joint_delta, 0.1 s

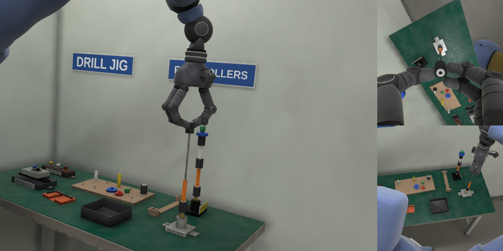R joints 136 34 -120 114 -72 33 -19, 672 -160 303, 0 2 -100, -100 -10 0, 16, tips 0 -20 158, 15 19 160, -15 17 159. Torso joints 554. Camera 221 -1060 441, 44 89 -13, 90 -43 9

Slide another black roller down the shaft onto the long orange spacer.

R495499501502502495503496t500501499i500496498m500500500
